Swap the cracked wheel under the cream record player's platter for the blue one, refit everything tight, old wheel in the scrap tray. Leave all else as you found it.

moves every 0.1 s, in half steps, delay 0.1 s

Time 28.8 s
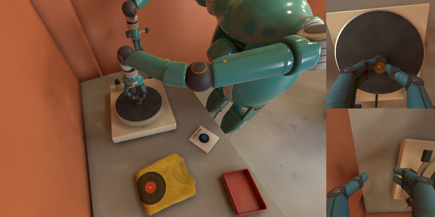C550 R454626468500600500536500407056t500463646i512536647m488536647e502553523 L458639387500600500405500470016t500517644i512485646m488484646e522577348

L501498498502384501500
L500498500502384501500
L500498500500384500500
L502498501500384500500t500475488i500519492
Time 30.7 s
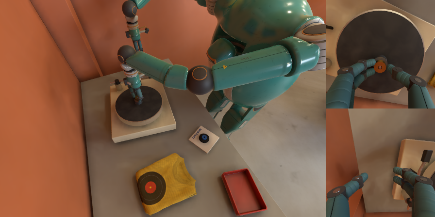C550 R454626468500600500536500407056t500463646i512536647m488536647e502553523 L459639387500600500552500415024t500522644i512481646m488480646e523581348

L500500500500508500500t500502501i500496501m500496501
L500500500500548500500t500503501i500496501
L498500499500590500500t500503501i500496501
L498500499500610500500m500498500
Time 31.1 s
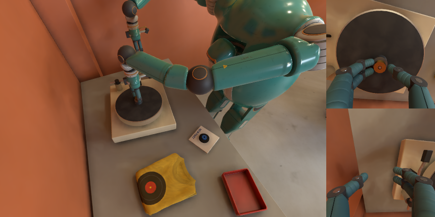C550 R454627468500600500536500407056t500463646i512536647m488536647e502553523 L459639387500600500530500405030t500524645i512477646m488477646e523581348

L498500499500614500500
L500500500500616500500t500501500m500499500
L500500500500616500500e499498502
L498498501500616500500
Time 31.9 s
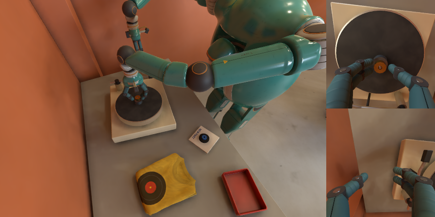C550 R454627468500600500536500407056t500463646i512536647m488536647e502553523 L458639387500600500401500484033t500526645i512476647m488475646e522578348

L500500500498614499500
L499500502500614500500
L501500502500616500500
L500500500500616500500
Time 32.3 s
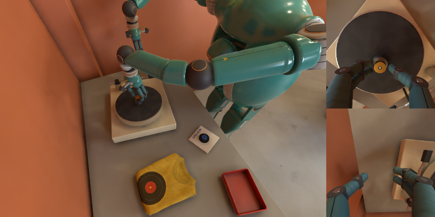C550 R454626468500600500536500407056t500463646i512536647m488536647e502553523 L458639387501600500431500572033t500526645i512476647m488475646e522576348

L500500500500614500500
L502500501499614502500
L502498501499616502500
L502500499500616500500e501502498
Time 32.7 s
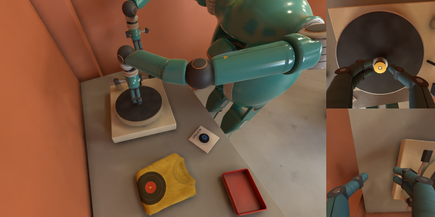C550 R454626468500600500536500407056t500463646i512536647m488536647e502553523 L459639387500600500509500600033t500526645i512476647m488475646e521574347

L500500500500616500500
L502502501500614500500
L500500500500614500500
L501498498500616500500t500495499i500504499m500503499
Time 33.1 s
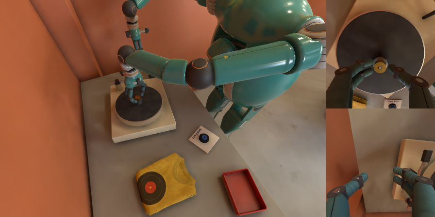C550 R454626468500600500536500407056t500463646i512536647m488536647e502553523 L459639387500600500582500558033t500526645i512476647m488475646e521574347

L501498498500616500500t500499500i500501500m500501500
L501500498500616500500t500494499i500505499m500504500
L499502498500608500500t500498501i500502501m500502501
L500500500500568500500t500496500i500504500m500504500
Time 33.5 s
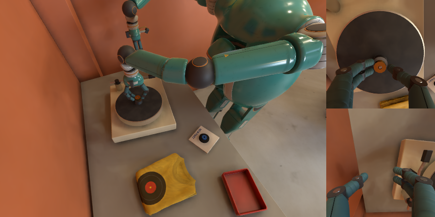C550 R454626468500600500536500407056t500463646i512536647m488536647e502553523 L459639387500600500597500478026t500522645i512479646m488478646e521573347

Lt500497500i500504500m500504500
Lt500496500i500505500m500505500
Lt500499500i500501500m500502500
Lt500483493i500512495m500512495
Lt500469483i500524489m500524489
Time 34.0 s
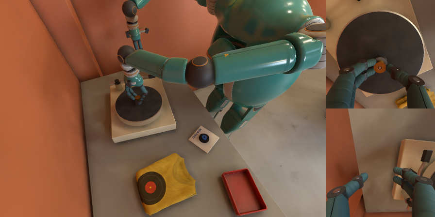C550 R454626468500600500536500407056t500463646i512536647m488536647e502553523 L459638387500600500594500467021t500520646i512482647m488481647e521573347

Lt500465478i500527486m500528486
L498498499499494502500t500468481i500525488m500525488
L498498499499454502500m500526489
L498498499500410500500
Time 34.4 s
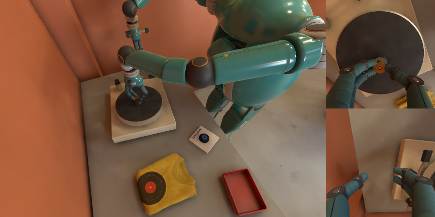C550 R454626468500600500536500407056t500463646i512536647m488536647e502553523 L459639387500600500596500473015t500517644i512485645m488483645e521573347

L498498499501388498500e499508504
L498498499500382500500t500469482m500524489
L498498499500382500500t500470483i500524489
L498498499500384500500
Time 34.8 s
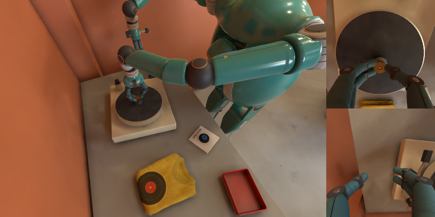C550 R454626468500600500536500407056t500463646i512536647m488536647e502553523 L459639387500600500586500552015t500517644i512485645m488484646e521574347

L498498499500384500500
L498498499500382500500t500471484i500523490m500523490
L499498498502384501500
L499498498502384501500
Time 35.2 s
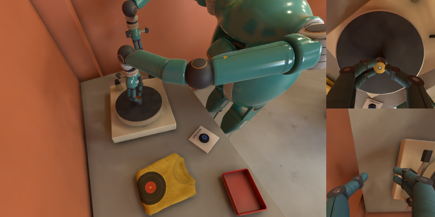C550 R454626468500600500536500407056t500463646i512536647m488536647e502553523 L459639388500600500516500599015t500517644i512485645m488484646e521575347

L499498498500384500500
L499498498501384498500e503508505
L499498498500386500500i500522490m500522490
L499498498500384500500t500472485
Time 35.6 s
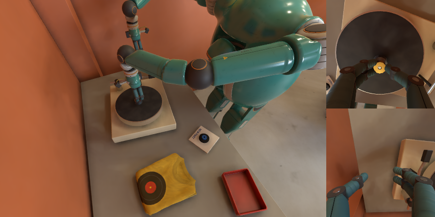C550 R454626468500600500536500407056t500463646i512536647m488536647e502553523 L458639387500600500436500577015t500517644i512485645m488484646e522576348

L501498498502384501500
L501498498502384501500
L501498498500384500500
L501498498500384500500
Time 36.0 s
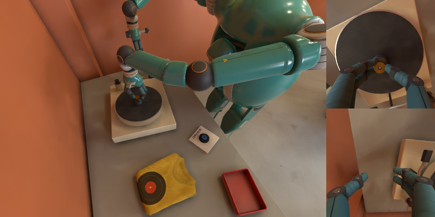C550 R454626468500600500536500407056t500463646i512536647m488536647e502553523 L458639387500600500400500501015t500517644i512485645m488484646e522577348

L501498498500384500500
L501498498500386500500e502512499
L502498501500384500500
L502498501500384500500
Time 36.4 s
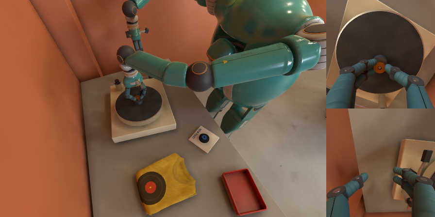C550 R454627468500600500536500407056t500463646i512536647m488536647e502553523 L458639387500600500434500425015t500517644i512485645m488484646e522579348

L502498501500386500500
L502498501500384500500
L502498501500384500500
L500498500500392500500
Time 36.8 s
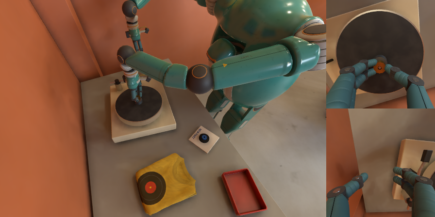C550 R454626468500600500536500407056t500463646i512536647m488536647e502553523 L459638387500600500514500401015t500517644i512485645m488484646e522581348

L500498500500432500500
hold
hold
hold
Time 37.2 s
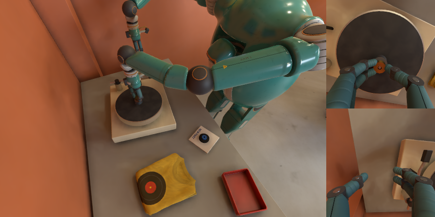C550 R454626468500600500536500407056t500463646i512536647m488536647e502553523 L459638387500600500552500415015t500517644i512485645m488484646e523581348

Lt500485494i500511496m500511496
Lt500501500i500501500m500501500
Lt500501500i500499500m500499500
Lt500502500i500497500m500498500
L500500500t500502500i500497500m500497500
hold
Lt500502499i500498499
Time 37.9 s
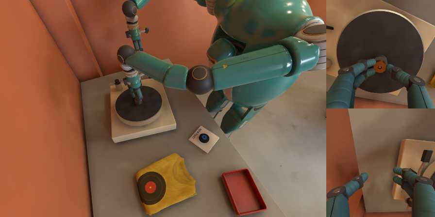C550 R454626468500600500536500407056t500463646i512536647m488536647e502553523 L459638387500600500552500415024t500521645i512480646m488480646e523581348

Lt500500499
Lt500501500i500498500m500498500
Lt500502501i500497501
L500500500500524500500t500504501i500496501m500496500
L500500500499566502500
L498500499499596502500
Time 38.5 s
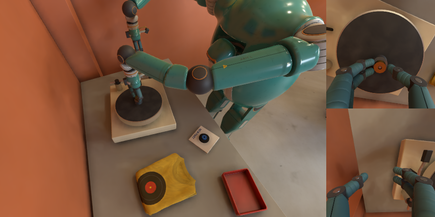C550 R454627468500600500536500407056t500463646i512536647m488536647e502553523 L459638387500600500546500411028t500523645i512478646m488478646e522581348

L498500499500608500500
L498498499500608500500t500501500e499496502
L498498499500608500500i500499500
L500500500500608500500
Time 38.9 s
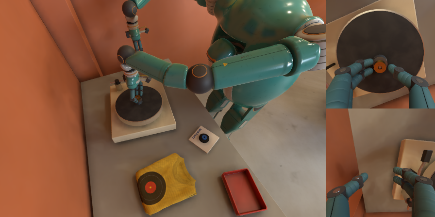C550 R454626468500600500536500407056t500463646i512536647m488536647e502553523 L458638387500600500473500404032t500525645i512476646m488475646e522579348

L499500502500608500500
L500500500499610502500
L500500500499610502500
L500500500498608499500
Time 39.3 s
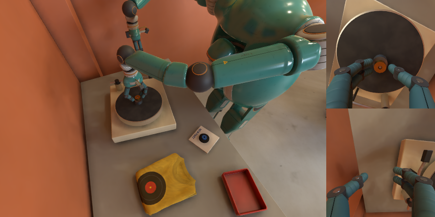C550 R454626468500600500536500407056t500463646i512536647m488536647e502553523 L458638387500600501411500454033t500526645i512475646m488475646e522578347

L499500502498608499500
L499500504500608500500
L500500500500608500500
L500500500500608500500
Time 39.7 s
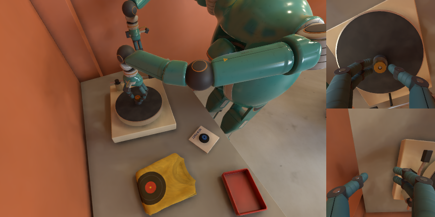C550 R454626468500600500536500407056t500463646i512536647m488536647e502553523 L458638387500600500405500532033t500526645i512475646m488475646e522576348

L500498500500608500500
L501500502500608500500t500498500i500501500m500501500
L502500501500608500500t500490497i500507498m500507498
L502500501500610500500t500496499i500503499m500503499e501502496
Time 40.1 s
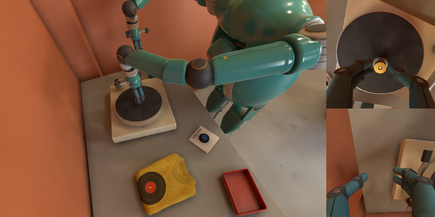C550 R454626468500600500536500407056t500463646i512536647m488536647e502553523 L459638387501600500467500594032t500525645i512475646m488476646e521574348

L501500498499610502500t500489497i500510498m500510498
L502500501500584500500t500504502i500502502m500502502
L500498500500542500500
Lt500501501i500498501m500499501
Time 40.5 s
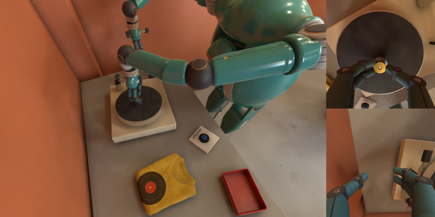C550 R454626468500600500536500407056t500463646i512536647m488536647e502553523 L459638387500600500534500594022t500521644i512482646m488481646e521574347

Lt500480493i500514495m500514495
Lt500464481i500527487m500527487
Lt500459473i500532483m500533482
L501500498500474500500t500464476i500528485m500530484
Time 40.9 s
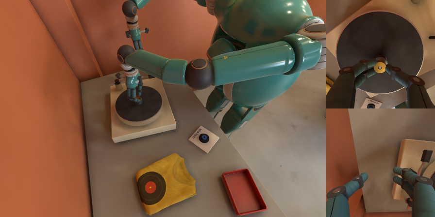C550 R454626468500600500536500407056t500463646i512536647m488536647e502553523 L459638388500600500535500594016t500517644i512484645m488483646e521575347

L499498498500432500500t500468482i500525489m500526488
L499498498500402500500t500472485i500522490m500523490
L499498498500392500500t500469483i500525489m500525489
L499498498500390500500t500466480i500527487m500527487
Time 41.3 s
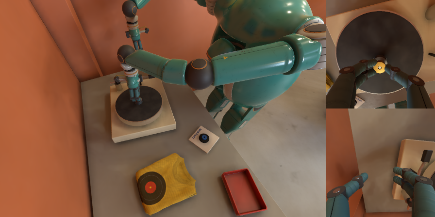C550 R454626468500600500536500407056t500463646i512536647m488536647e502553523 L459638388500600500483500599015t500517644i512484645m488484645e521575348

L499498498502390501500
L499498498502390501500t500467480i500526487
L499498498500392500500t500468481i500525488m500526488e503510503
L499498498500392500500
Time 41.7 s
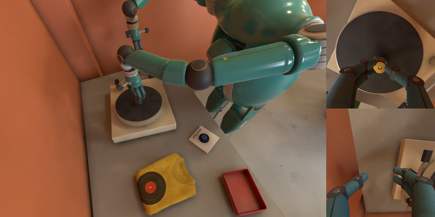C550 R454626468500600500536500407056t500463646i512536647m488536647e502553523 L458638387500600500417500556015t500517644i512485645m488484645e522576348

L501498498502390501500
L501498498502390501500
L501498498500392500500t500469482m500525488
L501498498500392500500
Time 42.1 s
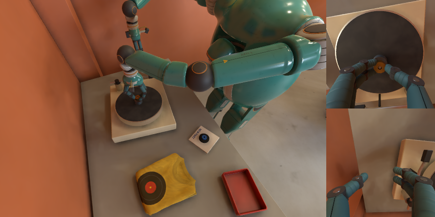C550 R454626468500600500536500407056t500463646i512536647m488536647e502553523 L458638387500600500402500478015t500517644i512485645m488484645e522578348

L501498498500392500500
L502498499502392501500
L502498501502392501500
L500498500501390498500
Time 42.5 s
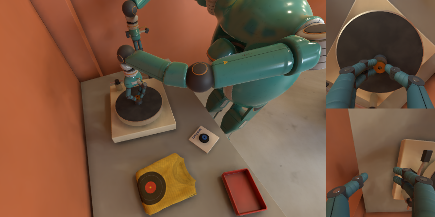C550 R454626468500600500536500407056t500463646i512536647m488536647e502553523 L458638387499600500440500420015t500517644i512485645m488484645e522578347

L502496501501392498500e502510507
L502496501500392500500
L502498501500392500500
L500498500500416500500
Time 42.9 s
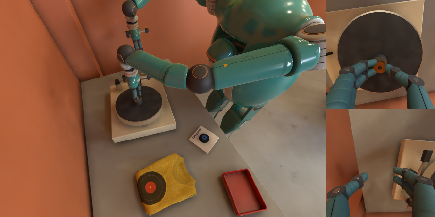C550 R454626468500600500536500407056t500463646i512536647m488536647e502553523 L459637387500600500526500404015t500517644i512485645m488484645e523580348

L500498500500458500500
Lt500471485i500523490m500523490
Lt500476488i500518492m500519492
L500500500t500478490i500517493m500517493
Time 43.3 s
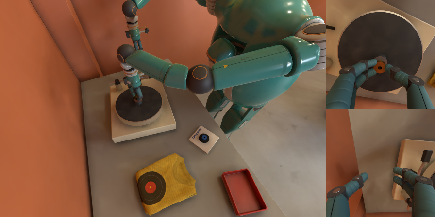C550 R454626468500600500536500407056t500463646i512536647m488536647e502553523 L459637387500600500553500415015t500517644i512484645m488484646e523581348

R502500486500510500500 L500492500t500481492i500515494m500515494
R502500461500530500500 L500474500t500483493i500513495m500514495
R503502430500552500500 L514464487500502500500t500484494i500512496m500512496
R502502401499574502500 L537466465500506500500t500484494i500511496
